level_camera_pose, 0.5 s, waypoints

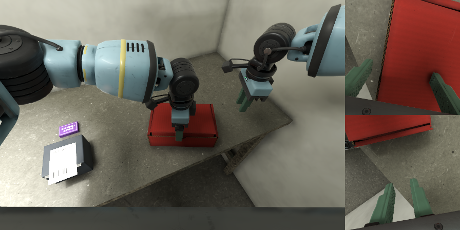R 231 389 349, -1 100 0, 2 0 100, 25. L 23 447 305, 0 100 2, 3 -2 100, 90. Base. Head 0 52. Camera 545, 0 79 62, 100 0 0
R558597337499600500502500600025 L506612326500600502503498600090 B500500500 E500500

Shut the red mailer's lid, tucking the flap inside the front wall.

L506615326499600501503499600090 E500499
